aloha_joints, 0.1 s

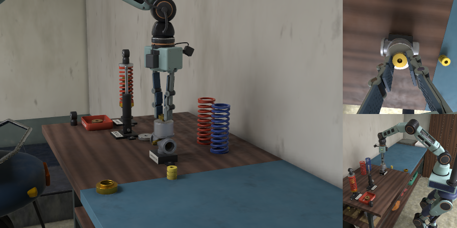R joints -18 47 -30 76 25 63 142, 625 -2 143, 1 0 -100, 38 -93 0, 27. Torso joints 351. Base. Camera 173 -1177 441, 37 90 -24, 93 -37 1
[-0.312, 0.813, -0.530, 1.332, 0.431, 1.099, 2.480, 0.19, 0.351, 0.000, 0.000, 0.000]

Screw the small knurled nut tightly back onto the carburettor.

[-0.343, 0.829, -0.589, 1.332, 0.479, 1.114, 2.730, 0.00, 0.351, 0.000, 0.000, 0.000]
